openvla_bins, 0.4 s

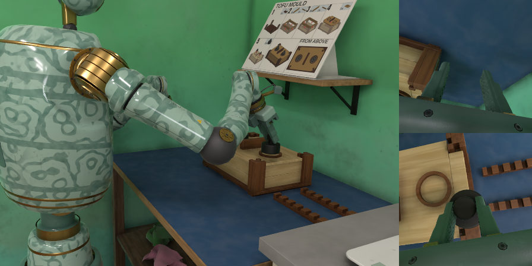R 229 15 1230, 46 77 45, 48 21 -85, 29. L -89 -3 1520, 35 83 45, -55 -20 81, 46. Base. Camera 1307, 2 -97 -23

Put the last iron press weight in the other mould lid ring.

138 121 179 128 109 122 44 128 128 128 128 128 128 106 128 128 128
